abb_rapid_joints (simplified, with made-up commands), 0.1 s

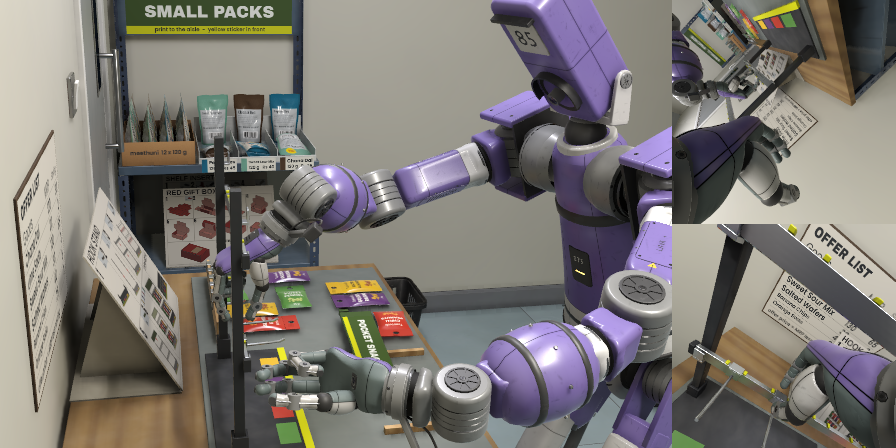R joints 93 11 -54 66 25 -88 55, 683 -76 197, 4 -2 -100, 96 -29 5, 11, tips 15 28 124, 15 66 125, 7 44 69, -10 41 63. L joints 90 39 -71 42 -4 43 -22, 766 267 251, 99 -11 11, 10 99 11, 40, tips 15 -19 125, 24 -74 125, 7 -74 125, -10 -40 66. Torso joints 469. Base. Camera 1111 1102 757, -43 -85 -31, -89 45 2
T_ROB_R: MoveAbsJ [93.0,11.1,-54.4,65.8,25.0,-87.6,54.7], v10, fine, tool0;
T_ROB_R: g_MoveTo 11.5;
T_ROB_R: Set_thumb [15.3,28.2,124.1];
T_ROB_R: Set_index [15.3,65.8,125.4];
T_ROB_R: Set_middle [6.6,43.6,69.2];
T_ROB_R: Set_ring [-9.8,41.2,62.7];
T_ROB_L: MoveAbsJ [90.5,39.3,-70.8,42.3,-3.8,42.7,-22.4], v10, fine, tool0;
T_ROB_L: g_MoveTo 40.2;
T_ROB_L: Set_thumb [14.8,-18.9,124.7];
T_ROB_L: Set_index [24.2,-73.8,125.2];
T_ROB_L: Set_middle [6.6,-74.3,125.4];
T_ROB_L: Set_ring [-10.0,-40.3,66.0];
Set_torso [469.0];
Set_base [0.0,0.0,0.0];

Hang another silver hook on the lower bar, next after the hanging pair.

T_ROB_R: MoveAbsJ [91.3,13.6,-55.8,74.2,20.3,-88.1,58.8], v400, fine, tool0;
T_ROB_R: g_MoveTo 11.4;
T_ROB_R: Set_thumb [15.4,27.5,124.5];
T_ROB_R: Set_index [15.2,65.5,125.4];
T_ROB_R: Set_middle [6.5,43.0,73.3];
T_ROB_R: Set_ring [-9.8,40.7,66.0];
T_ROB_L: MoveAbsJ [90.5,39.4,-70.8,42.4,-3.8,42.6,-22.4], v10, fine, tool0;
T_ROB_L: g_MoveTo 40.3;
T_ROB_L: Set_thumb [14.1,-19.2,124.4];
T_ROB_L: Set_middle [6.7,-74.5,125.4];
T_ROB_L: Set_ring [-10.0,-40.3,66.1];
Set_base [-0.1,-0.1,0.0];
